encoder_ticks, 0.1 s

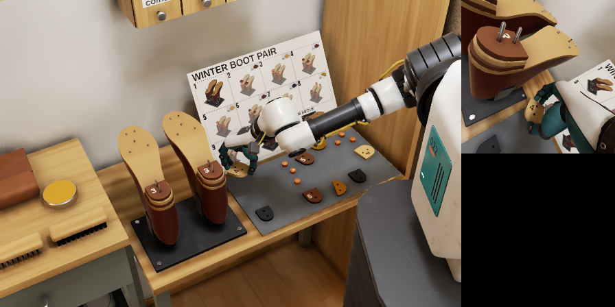R joints -27 49 101 12 -45 58, 331 -505 857, 0 0 -100, 86 -52 0, 47, tips 16 16 124, 24 78 126, 6 78 125, -10 42 60, -22 40 55. Torso joints 459. Base. Camera 368 581 1912, -1 -73 -68, -100 6 -4
1738,2606,3196,2188,1534,2713,47,16,16,124,24,78,126,6,78,125,-10,42,60,-22,40,55,459,0,0,2048

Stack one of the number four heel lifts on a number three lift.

1741,2618,3312,2137,1333,2894,32,16,21,124,24,76,125,6,75,125,-10,41,60,-21,40,55,459,0,0,2048
